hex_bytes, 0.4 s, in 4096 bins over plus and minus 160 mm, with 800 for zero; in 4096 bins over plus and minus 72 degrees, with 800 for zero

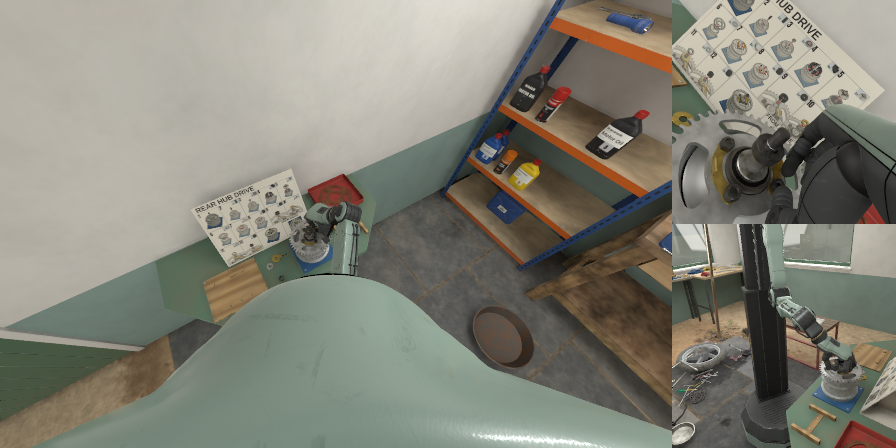R -78 846 505, -5 100 6, -76 -8 64, 4, tips 23 39 129, 24 73 131, 8 52 83, -13 50 74. Base. Head -3 58. Camera 992, 0 85 53, 100 0 0

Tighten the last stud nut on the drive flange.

80C8188367F68454C4F5D8008008007F38067F37F380D81D8017E7838800800800800800
